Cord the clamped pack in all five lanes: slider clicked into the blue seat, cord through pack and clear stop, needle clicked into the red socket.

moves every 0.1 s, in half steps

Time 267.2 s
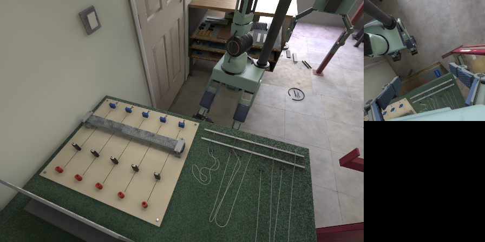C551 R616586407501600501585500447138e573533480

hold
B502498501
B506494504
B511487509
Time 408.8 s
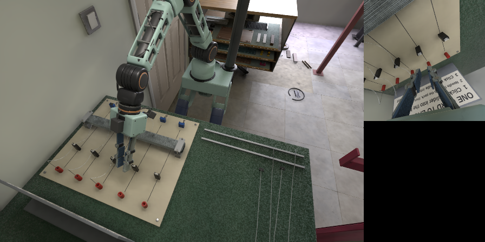C551 R458634314480585451582488445022e502547426

R611500507514536477500
R613500506513536475500
R611500507513536475500
R611502505512536477500
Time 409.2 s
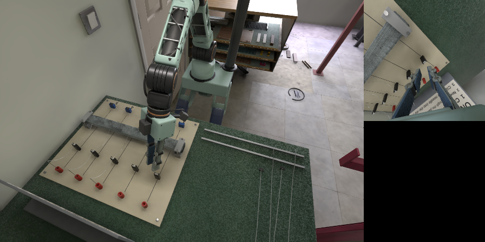C551 R479634315483591463564481426022e512546422

R613500504512536477500
R613500506513534475500
R611500505513534475500
R611500507511536475500
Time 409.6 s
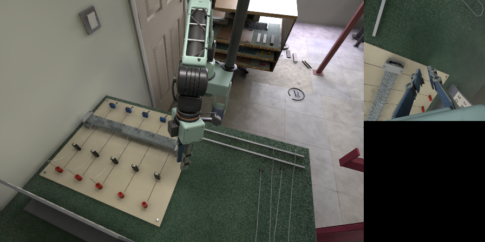C551 R506633316492597476536480409022e519547418

R613500506511536475500
R613500506511536475500
R613500504513536475500
R613500504513534475500
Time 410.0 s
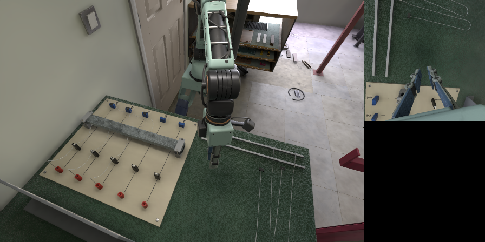C551 R531633318505599485506485401022e524549414

R613500504511534475500
R613500504511534475500
R611510507510532478500
R604524505509528481500
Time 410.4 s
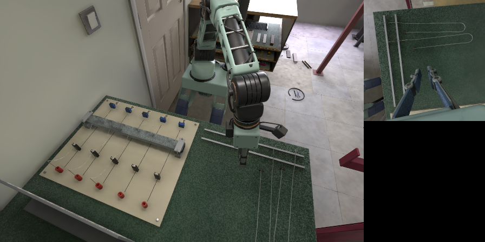C551 R555634319518598491480495402022e530552410

R599542506506520486500
R586556506505512490500
R566558504503506495500
R545548503
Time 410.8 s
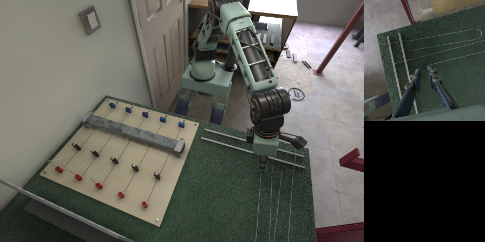C551 R573645320525597493469501405022e536555407

R526530502
R513516500
hold
hold
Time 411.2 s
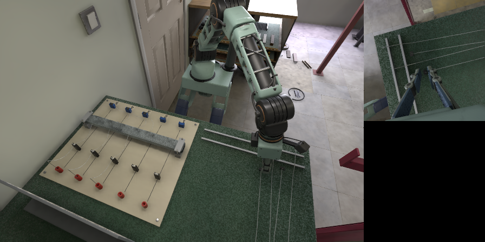C551 R577649320525597492469501405022e537556406

hold
hold
hold
R498514501
R498526501
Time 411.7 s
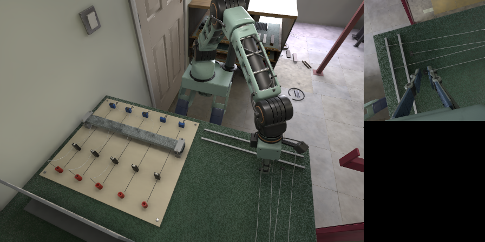C551 R577651320525597492469501405022e537556406

R498526501
R498516501
R498508501
R500504500
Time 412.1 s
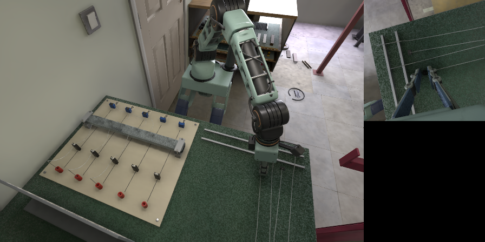C551 R577654320525597492469501405022e537557405

hold
R500500500500500500478
hold
hold
hold
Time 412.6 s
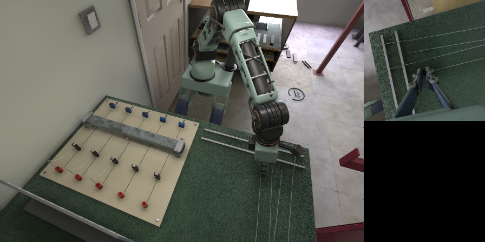C551 R577654320525597492469501405011e537557405

hold
hold
hold
hold
R497484503e490492507
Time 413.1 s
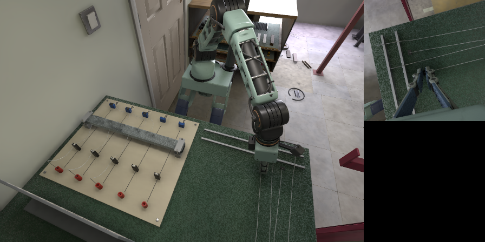C551 R577654320525597492469501405010e537557405

R490466509
R467452523
R446452534
R424466545
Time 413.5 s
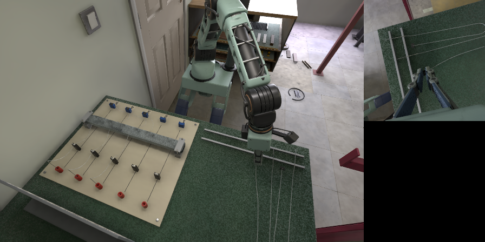C551 R568644326525596492469500405010e533551411

R410486554502502499500
R404496556
R404498554
R402498556
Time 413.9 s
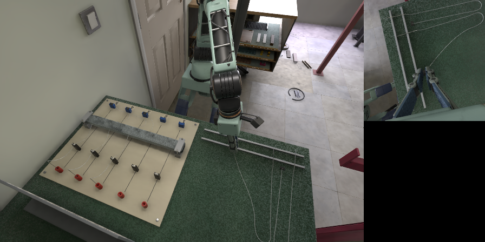C551 R548643338525596491468500405010e526543423

R402496556
R402496556
R404496556
R404496556
